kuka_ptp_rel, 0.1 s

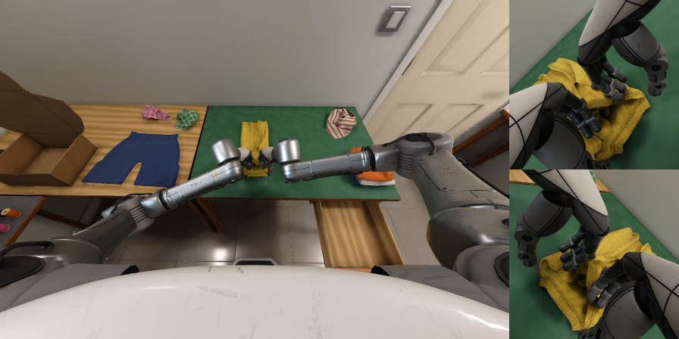R joints 57 42 -91 111 24 -57 80, 564 -51 848, -10 0 -100, 91 40 -9, 37, tips 14 24 134, 25 77 135, 6 77 135, -11 78 131. L joints 29 27 -55 110 18 -77 47, 560 44 849, -9 0 -100, -92 38 9, 37, tips 14 -24 134, 24 -77 135, 7 -77 135, -11 -77 131. Torso joints 810. Base. Head 0 56. Camera 127 0 1496, 55 0 -83, 0 -100 0

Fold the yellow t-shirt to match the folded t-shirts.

R: PTP_REL {A1 -0.22, A2 -0.47, A3 -0.65, A4 -1.04, A5 -0.67, A6 0.76, A7 0.45}
R: GRIP(36.5)
L: PTP_REL {A1 -0.40, A2 -0.17, A3 -0.27, A4 -0.91, A5 -0.47, A6 1.01, A7 -0.11}
L: GRIP(36.9)
SET_torso({t1 1.1})
